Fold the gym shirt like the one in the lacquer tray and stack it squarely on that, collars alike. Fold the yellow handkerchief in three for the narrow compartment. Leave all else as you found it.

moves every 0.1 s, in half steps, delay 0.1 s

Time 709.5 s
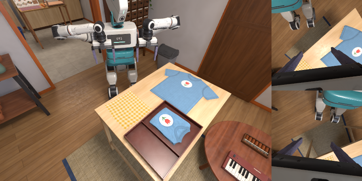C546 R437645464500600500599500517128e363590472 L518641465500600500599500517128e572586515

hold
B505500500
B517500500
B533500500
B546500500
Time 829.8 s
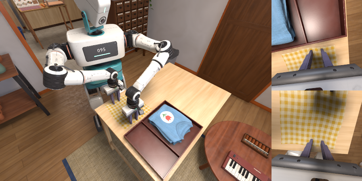C546 R461688397500600500423500437036e413588348 L494688357500600500423500436036e537588408

R500504500500500500490 L500506500502500499490
L500506500502500499490
R500506500 L501506502500500500504
R500506500500500500504
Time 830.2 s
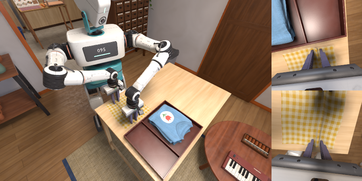C546 R461688397500600500423500437027e413588349 L494688356500600500423500436026e537588408

R500504500500500500496
R499504498500500500490 L500506500503500500490
R499506498500500500490 L500506500503500500490
R499506498500500500490 L500506500500500500490
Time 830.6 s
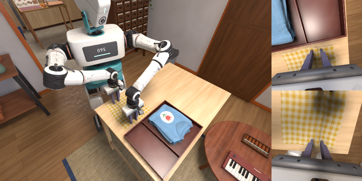C546 R461688397500600500423500436030e413588349 L494688356500600500423500436029e537588408

hold
R498504501500500500503 L501506502502500499504
R498504501500500500497 L501506502502500499497
R500506500 L501508502
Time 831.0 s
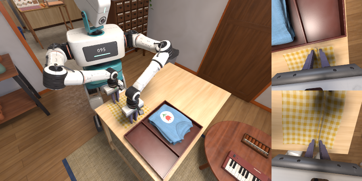C546 R461688397500600500423500437020e413588349 L494688356501600500423500436024e537588408

hold
L501506502
hold
hold
R497504500500500500492 L501508502501500502493
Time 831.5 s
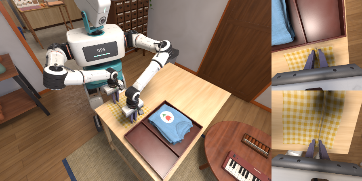C546 R461688397500600500423500436018e413588349 L493688356500600500423500437017e537588408

hold
L503506503502500499500
R500506500
R500506500500500500497 L501508502502500499497
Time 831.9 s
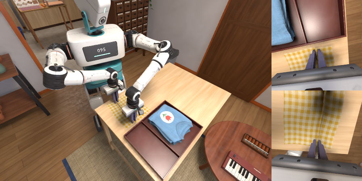C546 R461688397500600500423500436010e413588349 L493688356500600500423500437010e537588408

hold
hold
hold
hold
hold
hold
R500504500
hold
hold
R500506500 L501506502
hold
L501508502
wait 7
R500504500
hold
hold
R497506500
hold
hold
R500506500
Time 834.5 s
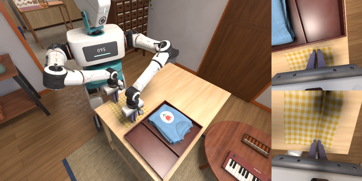C546 R461688397500600500423500436008e413588349 L493688356500600500423500437008e537588408

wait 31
R498502501501502502500 L504502502
R498498501 L504498502501500502500
R500492503 L506492501
R501484504 L505484503
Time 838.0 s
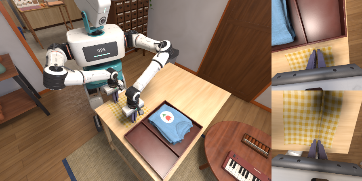C546 R461688397500600500422500437008e413588349 L494688357500600500423500437008e538588409

R504480505502500499500 L507480505
R506478508 L508478506
R509474508 L509474508502500499500
R510470509502498499500 L510468509
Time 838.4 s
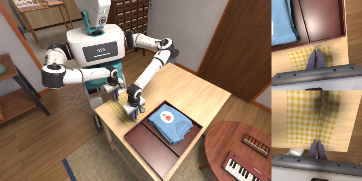C546 R462683398500600501422501437008e413585349 L496683358500600501423500437008e540585411

R512468511 L512468511500500497500
R513468513503500497500 L515468511502500496500
R514470514 L513470510503500497500
R513474513502500499500 L512474511
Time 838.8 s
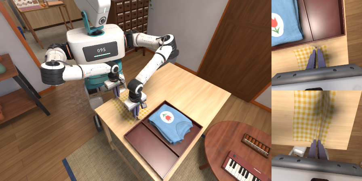C546 R464677401502600502423503437008e413583350 L498677360502600501423502437008e541581413

R513478513502500499500 L513478513502500499500
R513480513 L513482513503500497500
R512482511502500499500 L513482513
R513484513503500497500 L515482511502500499500
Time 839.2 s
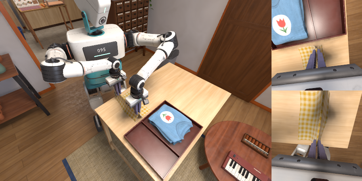C546 R467671404503600503423504437008e415580351 L501671363503600503423504437008e543578417

R513486513 L515486511502500499500
R513486513502500499500 L513488513502500496500
R514488514500500497500 L514488514
R513490513 L513490513502500499500
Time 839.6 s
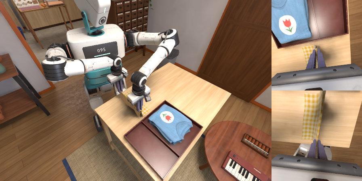C546 R470667406504600505423506437008e417580352 L504668366505600504423506437008e545576419

R509494508502500499500 L509494508
hold
hold
hold
